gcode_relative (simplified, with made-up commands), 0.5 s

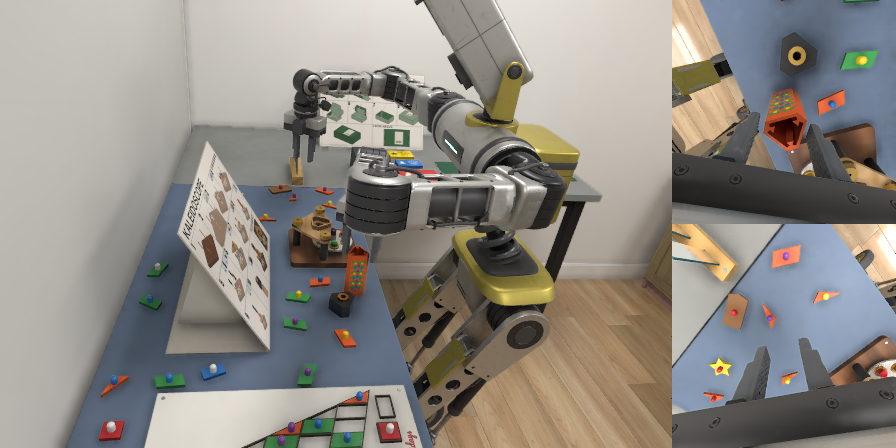R 380 -400 151, 0 0 -100, -84 54 0, 34. L 282 32 107, 0 0 -100, 86 -51 0, 55. Base. Camera 489 899 675, -15 -86 -49, -99 12 9

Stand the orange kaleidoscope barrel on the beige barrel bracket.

T2 G91 G1 X-0.1 Y0.1 Z-4.8 A0.0 B0.0 C0.0 S36.6
